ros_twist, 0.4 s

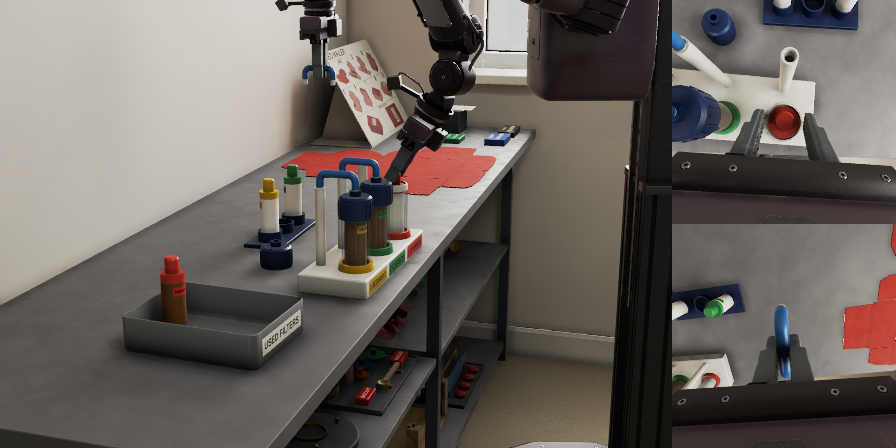R 539 -364 301, 0 0 -100, -30 -95 0, 11. L 375 -26 159, 48 -15 -87, -30 -95 0, 42. Base. Camera 375 1831 582, 6 -96 -27, -100 -6 -1

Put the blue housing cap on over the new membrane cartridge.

right_twist: {linear: {x: -0.001, y: 0.000, z: 0.001}, angular: {x: 0.00, y: 0.00, z: 0.00}}
right_gripper: {position: 0.000}
left_twist: {linear: {x: 0.044, y: -0.007, z: 0.115}, angular: {x: 0.01, y: 0.19, z: 0.10}}
left_gripper: {position: 0.080}
cmd_vel: {linear: {x: 0.000, y: 0.000}, angular: {z: 0.000}}
